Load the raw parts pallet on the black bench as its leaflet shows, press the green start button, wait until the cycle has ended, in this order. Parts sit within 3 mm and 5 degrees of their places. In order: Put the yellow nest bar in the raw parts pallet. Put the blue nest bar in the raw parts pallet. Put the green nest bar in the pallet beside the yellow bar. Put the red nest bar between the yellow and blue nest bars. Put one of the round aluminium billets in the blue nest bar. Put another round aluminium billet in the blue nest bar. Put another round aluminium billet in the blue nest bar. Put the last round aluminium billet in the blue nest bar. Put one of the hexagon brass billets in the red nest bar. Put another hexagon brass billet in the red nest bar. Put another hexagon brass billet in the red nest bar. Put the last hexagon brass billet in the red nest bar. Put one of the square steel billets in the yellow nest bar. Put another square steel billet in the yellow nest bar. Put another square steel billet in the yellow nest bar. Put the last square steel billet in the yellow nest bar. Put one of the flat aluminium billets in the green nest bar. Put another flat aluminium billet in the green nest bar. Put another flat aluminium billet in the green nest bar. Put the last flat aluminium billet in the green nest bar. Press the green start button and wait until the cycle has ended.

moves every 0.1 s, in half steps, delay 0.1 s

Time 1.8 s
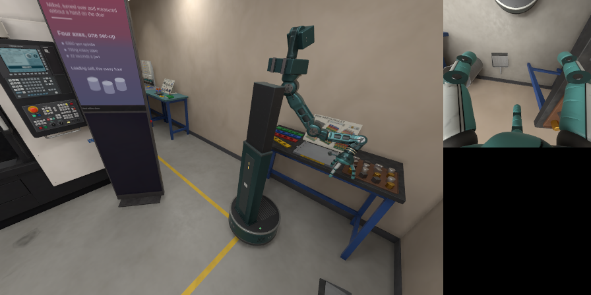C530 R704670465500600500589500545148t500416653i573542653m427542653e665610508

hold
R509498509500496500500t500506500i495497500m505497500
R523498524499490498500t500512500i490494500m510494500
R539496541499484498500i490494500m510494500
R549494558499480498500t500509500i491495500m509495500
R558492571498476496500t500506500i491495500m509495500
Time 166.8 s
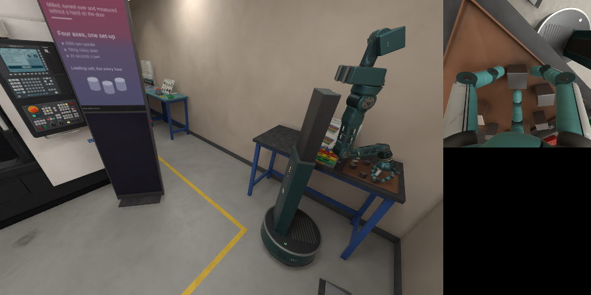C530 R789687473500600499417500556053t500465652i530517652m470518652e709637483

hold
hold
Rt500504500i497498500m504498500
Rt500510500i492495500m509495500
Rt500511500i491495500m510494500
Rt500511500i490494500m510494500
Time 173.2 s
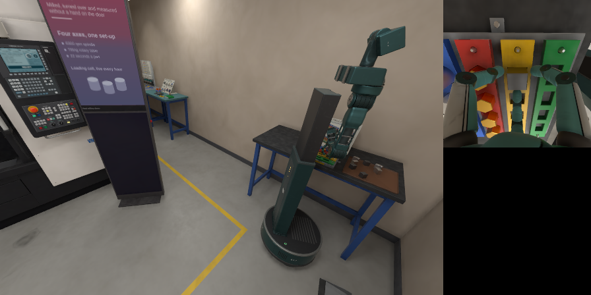C530 R740684544502600497404501472054t500465652i531518652m470517652e699638480

R505450497502504499500m499500500
R514462488500508500500m501499500
R528478475500514500500m502499500
R541490466501520502500
R551498454501526502500
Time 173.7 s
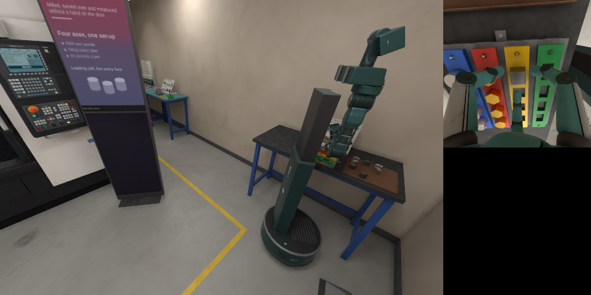C530 R745675540502600498402501481055t500465652i531518652m469518652e699638481

R557502449500530500500
R562506446500532500500
R564508445500532500500
R564508445499532498500
R562510446499532498500
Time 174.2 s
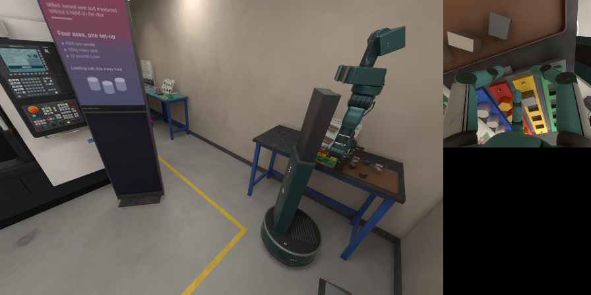C530 R759676527500600499400500507055t500465652i531518652m469518652e700638482

R559510448502530499500
R551508454500526500500
R541508466499520498500
R530508476499514498500
R519508484500510500500
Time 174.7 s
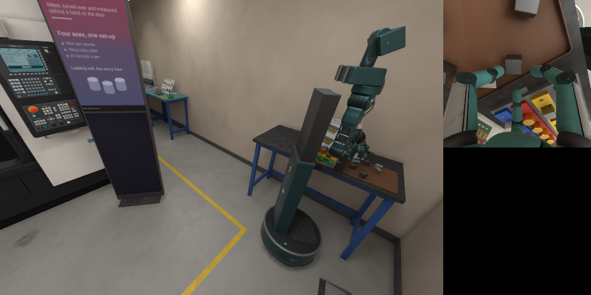C530 R773679515500600499405500530055t500465652i531518652m469518652e703638485

hold
hold
hold
R500502500
R500508500
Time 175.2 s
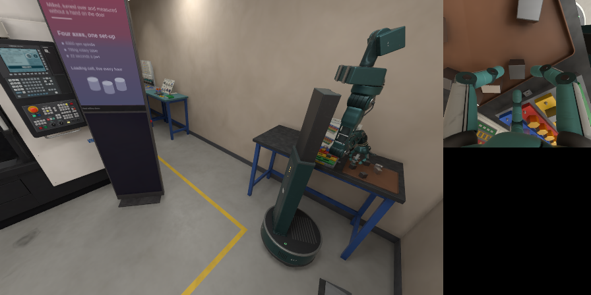C530 R774679514500600500406500533055t500465652i531518652m469518652e704638485

R500512500
R500512500
R500510500500498500500
R500512500
R500512500
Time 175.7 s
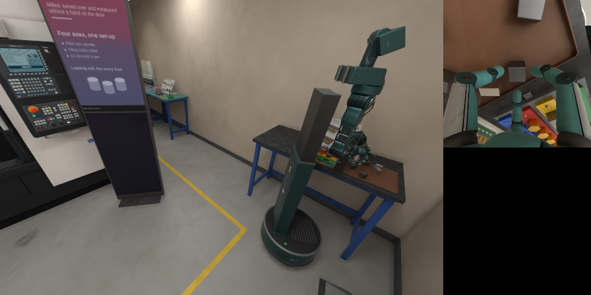C530 R774682514500600499405500532055t500465652i531518652m469518652e704638485

R500512500
R498512501
R498512501
R500510500502498499500
R500510500
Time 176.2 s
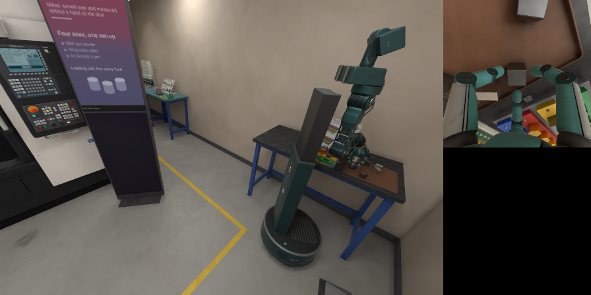C530 R774685514500600499405500532055t500465652i531518652m469518652e703638485

R500512500
R500512500
R500510500
hold
hold
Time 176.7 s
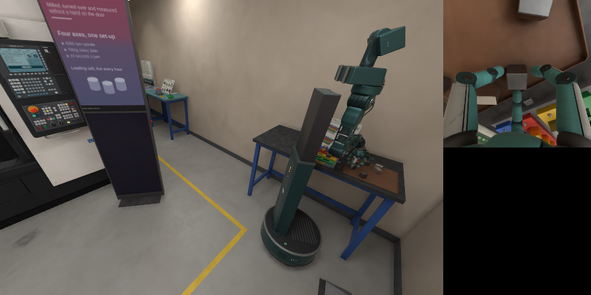C530 R774688514500600500405500531055t500465652i531518652m469518652e702638484

hold
Rt500504500i496498500m504498500
Rt500510500i491495500m509495500
Rt500511500i490494500m510494500
Rt500511500i490494500m510494500
Rt500500501i493496500m507496500
Rt500507497i490494495m508495496
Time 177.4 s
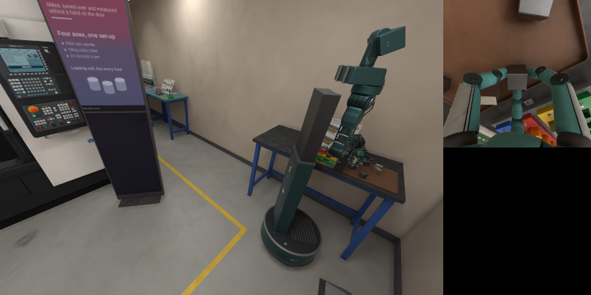C530 R774688514500600500405500531035t500473653i524514653m480512653e702638484

Rt500516492i479488488m516490489
Rt500521490i476486485m520489487
R500492500t500521490
R501474502m517490490
R497452508499496498500i477486486m516490490
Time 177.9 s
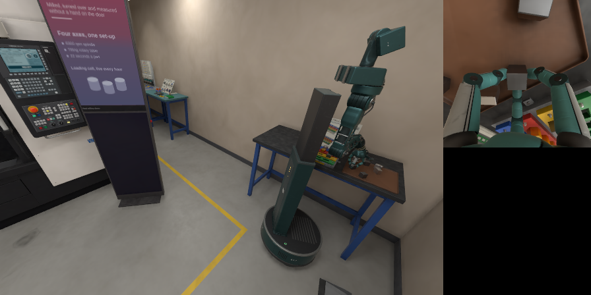C530 R774687514500600500405500531030t500474652i522513652m484509650e703638484

R488436522499492498500t500521490i475485485m517490489
R475438539500488500500t500523489i473484483m519488488
R462452562500482500500i473484483
R451470576498476501500i473483483
R441482579499474503500i473483483
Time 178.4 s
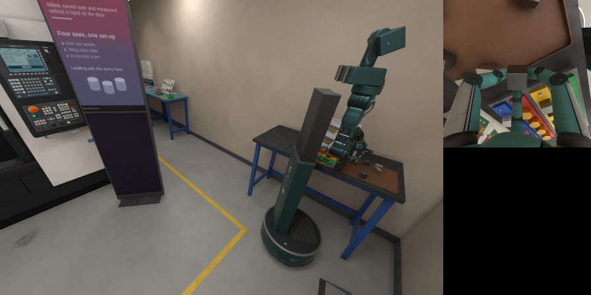C530 R770675522501600500403501523030t500474652i522513652m484509650e704638486

R435490575501472502500i473483483m518489489
R429492572503472501500i473483483m518489489
R423492566501472502500i473483483m518489489
R421490560501474502500i473483483m518489489
R417492558500474500500i474483482m518489489
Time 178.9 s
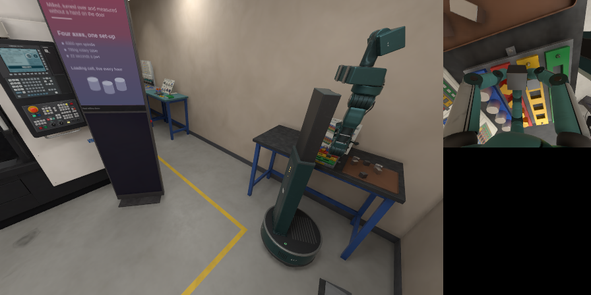C530 R750671543501600499400500496030t500474652i522513652m484509650e703637489

R413496553500472500500t500523488i474483482m518489489
R417504544501474502500i474482482m518489489
R430520531501480502500i474482483m518489489
R451532518501486502500i474482483m518489490
R475534508i474482483m517489490
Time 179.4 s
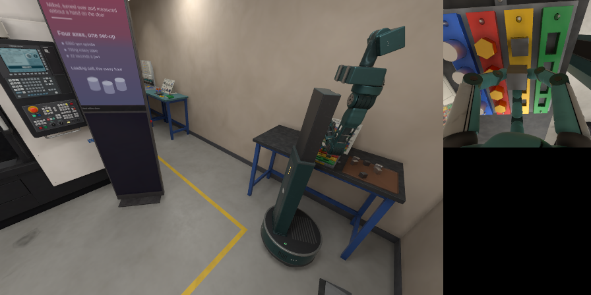C530 R731672554501600499403501476030t500474652i522513652m484509650e702637489

R492526502501498502500i474482483m517489490
R500514500i474482483m517489490
Ri474482483m517489490
R500498500i474482483m517489490
Ri474482483m517489490
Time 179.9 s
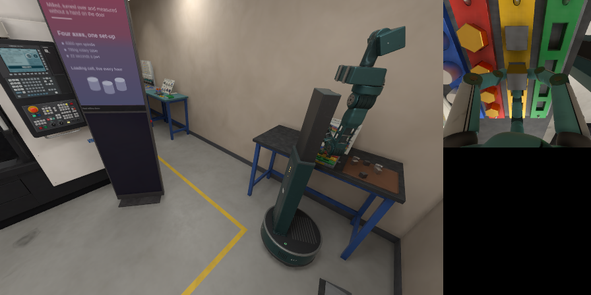C530 R728678556500600500404500473030t500474652i522513652m484509650e701638488

R497500499i474481483m517489490
R499504498498498496500i474481482m517489490
R500508500496496496500i474481482m517489490
R500510500i474481482m517489490
R500510500i474481482m516489490
R500510500i474481482m516489490
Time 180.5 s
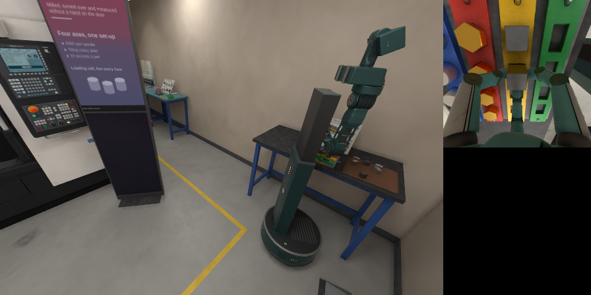C530 R728680556502600498404501471030t500474652i522513652m484509650e701637488

R500508500i474481482m516489490
R500508500i474481482m516489490
R499510498i474481482m516489491
R499510498i474480482m516489491
R500506500i474480482m516489491
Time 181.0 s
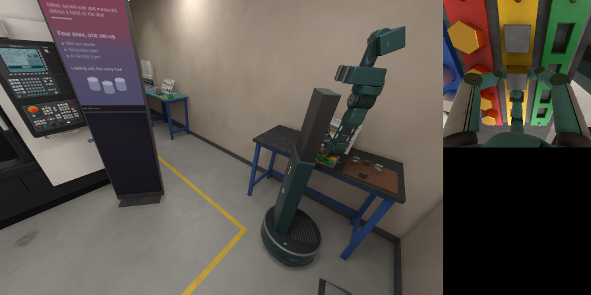C530 R728684555502600498404501471030t500474652i522513652m484509650e701638487

Ri474480482m516489491
Ri474480482m516489491
Ri474480482m516489491
R500500500t500521489i476483484m514490492
Rt500510496i489491494m506495497
Rt500499500i500500501m500500501
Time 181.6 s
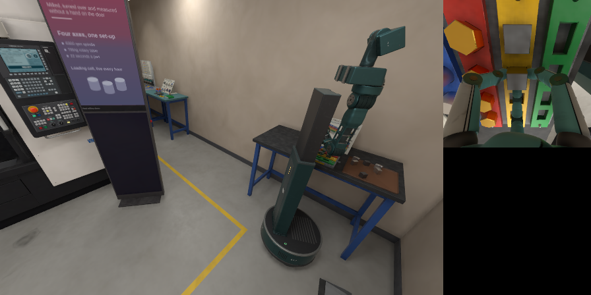C530 R728684556502600498404501471030t500474651i522513652m484509650e701638487

Rt500499500i501500500m499501500
Rt500499500i501501500m498501500
Rt500499499i501501499m498501499
Rt500497500i503501500m497502500
Rt500492500i507504500m490506501
Rt500492501m490506502
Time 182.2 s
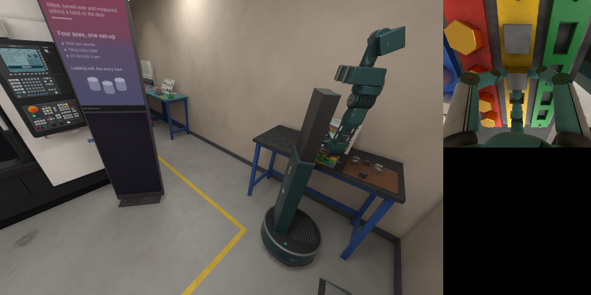C530 R728684556502600498404501471038t500470652i525515652m480511650e701638487

Rt500496501i504502501m491505502
Ri501501500m495503501
Rm496503501
R500498500m496503501
R500480500
R500454500
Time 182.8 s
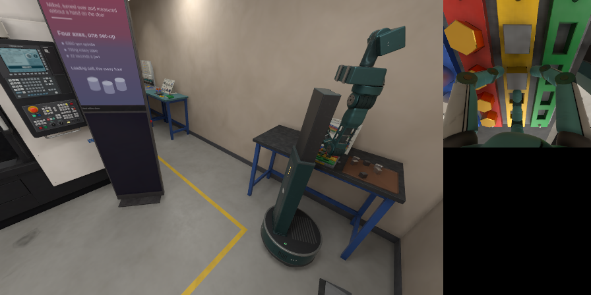C530 R728684555502600498404501471053t500465653i530517652m470517652e701638487

R510450497500504500500m499500500
R525464492500510500500m501500500
R548480485500518500500
R568488479502526499500
R583496474502532499500
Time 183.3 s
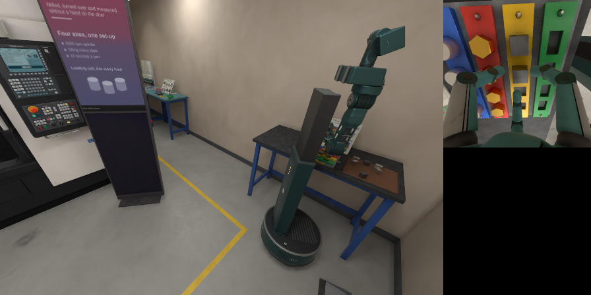C530 R733675554502600498402501478054t500465653i530518652m469518653e702637490

R595502470500536500500
R601504469500536500500
R601504469501536497500
R599506470501538497500
R602506471501538497500
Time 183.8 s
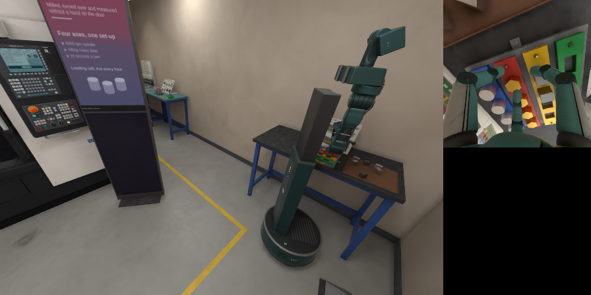C530 R760675545501600499401501513054t500465653i530518652m469518653e709636496

R602504471500538500500
R601504469500538500500
R601506469501536497500
R601506469501536497500
R599504470499538498500
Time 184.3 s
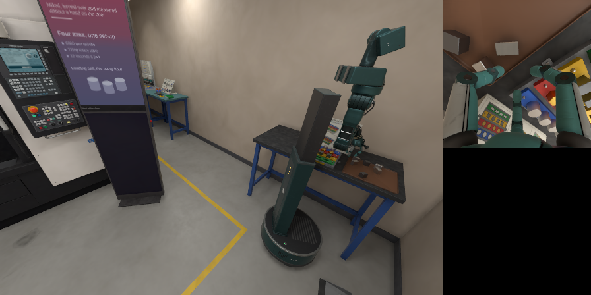C530 R784676538500600500410501543054t500465653i530518652m469518653e721633502

R599504470500538500500
R591504472502534499500
R580506476501528497500
R561506483499522498500
R543506487500516500500
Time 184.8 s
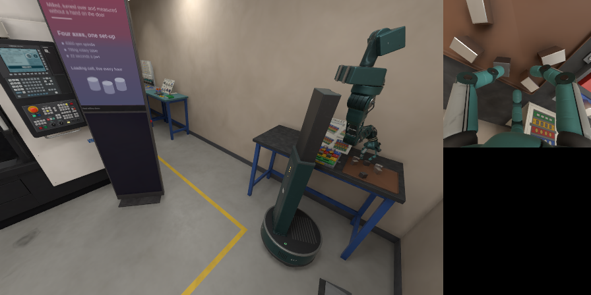C530 R809678530500600500427500569054t500465653i530518652m469518653e740624507

R525504492500510500500
hold
R502500499
hold
hold
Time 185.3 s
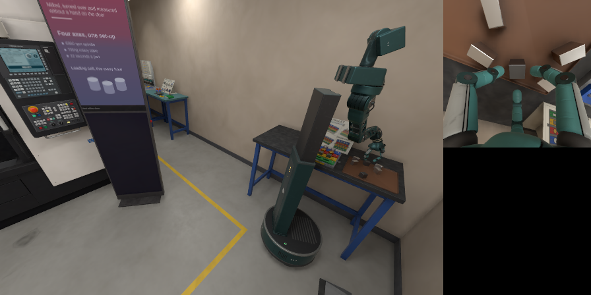C530 R815679528500600500433500575054t500465653i530518652m469518653e746619509

R500504500
R500508500
R500510500
R500510500
R498512501
R498512501
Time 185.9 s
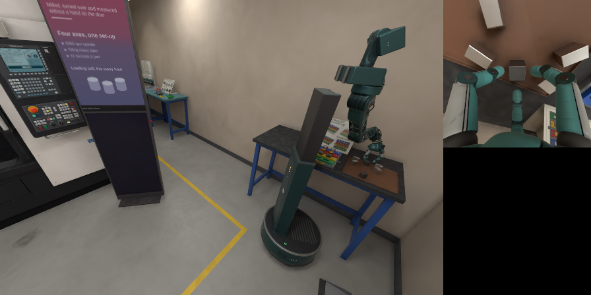C530 R815681528500600500433500574054t500465653i530518652m469518653e746619509

R500512500
R502512499
R500512500
R500510500
R500510500
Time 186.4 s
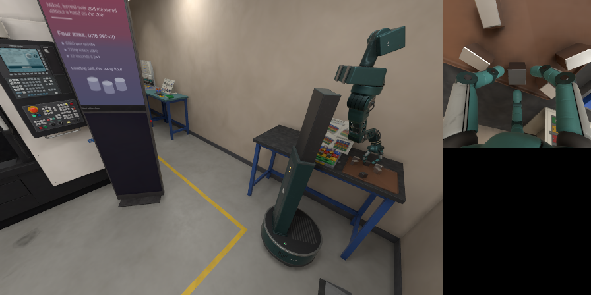C530 R815684528500600500433500575054t500465653i530518652m469518653e747619509

R500512500
R500512500
R500512500
R501510502
hold
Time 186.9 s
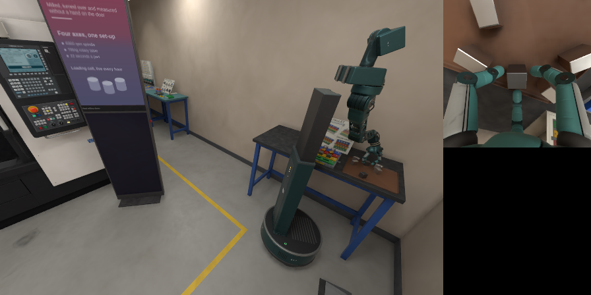C530 R815687528500600500433500574054t500465653i530518652m469518653e747619509

R500502500
hold
hold
Rt500506500i496497500m505497500
Rt500512500i491495500m510494500
Rt500512500i490494500m511494500
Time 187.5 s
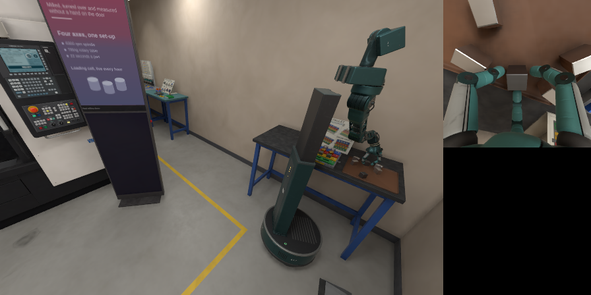C530 R815688528500600500433500574049t500468653i529517652m471517653e747619509

Rt500513500i490494500m511494500
Rt500505498i496497498m504497498
Rt500513494i484491492m513493493
R498502501500498500500t500521488i474485484m522488485
Rt500524487i471483482m524486484
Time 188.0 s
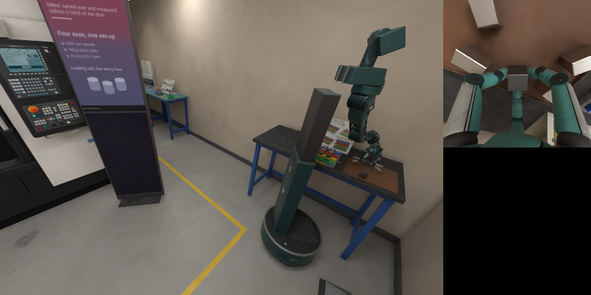C530 R815688528500600500433500574032t500475653i523513652m482510651e747619509

R500486500m522487486
R498466501m521488487
R492444506500498500500
R478428513500492500500
R457428526500484500500
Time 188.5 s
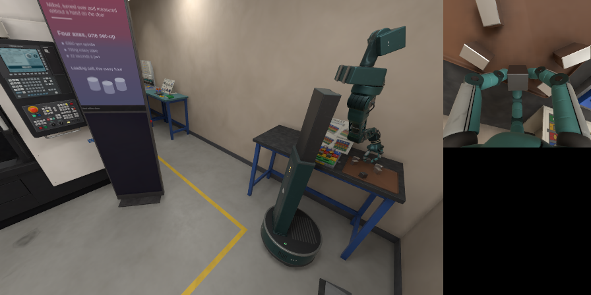C530 R813678530500600500431500572030t500476652i523513652m484509650e744621509

R433440540500476500500
R413460550500472500500
R406478554500468500500i472483482m520489488
R401492552500466500500
R400498550500466500500i472482482m520489488
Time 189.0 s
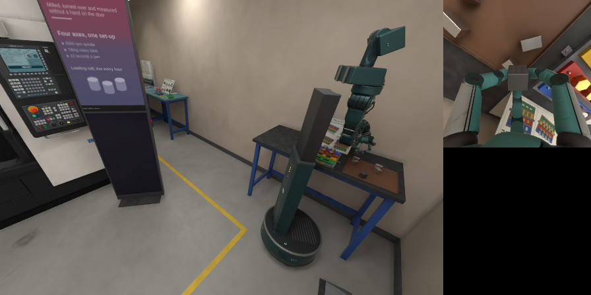C530 R794669541501600500416501554030t500476652i523513652m484509650e732627509

R398500547499466503500
R397500545499466503500i472482482m520489489
R395500541501466502500i472482482m520490489
R395500540501468502500i472482482m519490489
R395498537500468500500i472482482m520490489
